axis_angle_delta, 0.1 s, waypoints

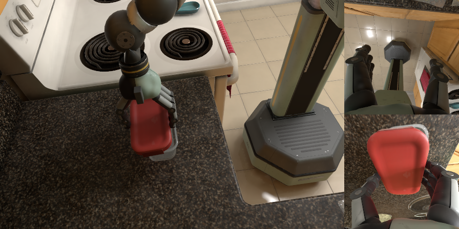R 406 -757 98, 15 4 -99, 1 100 4, 92, tips 0 -57 145, 23 53 147, 0 53 147, -23 53 147. L 483 -51 201, 0 0 -100, 0 -100 0, 126, tips 0 76 145, 23 -74 147, 0 -74 147, -23 -74 147. Camera 812 -701 615, -62 0 -78, 11 99 -9

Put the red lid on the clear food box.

right position: -0.6 1.2 -0.6; rotation: 0.89 0.45 -0.01 2.1; gripper: 7.7; thumb: 0.0 2.5 -0.1; index: 0.0 -1.3 0.0; middle: 0.0 -1.4 0.0; ring: 0.0 -1.4 0.0
left position: 0.0 0.0 0.0; rotation: -0.68 -0.73 0.05 0.1
